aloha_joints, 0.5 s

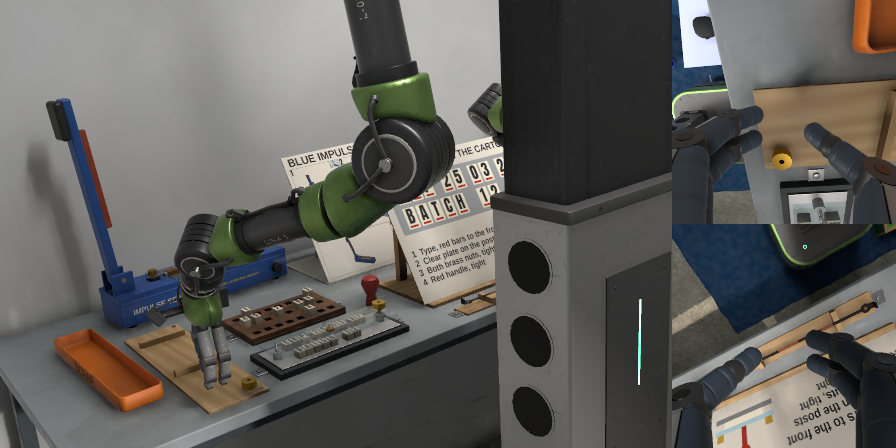R joints 14 -19 108 -38 -97 -85, 294 -340 147, -4 4 -100, 39 92 2, 37, tips 0 -28 145, 12 27 147, -12 27 147. L joints 28 -17 90 35 -44 123, 365 324 50, 1 0 -100, 99 -17 1, 35, tips 0 26 146, 12 -26 147, -12 -26 147. Torso joints 841. Base. Camera -720 778 605, 80 -53 -28, -57 -82 -9
[0.495, -0.297, 1.566, 0.604, -0.774, 2.146, 0.28, 0.000, 0.026, 0.146, 0.012, -0.026, 0.147, -0.012, -0.026, 0.147, 0.251, -0.325, 1.887, -0.663, -1.699, -1.484, 0.30, 0.000, -0.028, 0.145, 0.012, 0.027, 0.147, -0.012, 0.027, 0.147, 0.841, 0.000, 0.000, 0.000]

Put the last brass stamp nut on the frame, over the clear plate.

[0.324, -0.332, 1.561, 0.632, -0.752, 2.095, 0.28, 0.000, 0.026, 0.146, 0.012, -0.026, 0.147, -0.012, -0.026, 0.147, 0.251, -0.325, 1.887, -0.663, -1.699, -1.484, 0.30, 0.000, -0.028, 0.145, 0.012, 0.027, 0.147, -0.012, 0.027, 0.147, 0.841, 0.000, 0.000, 0.000]
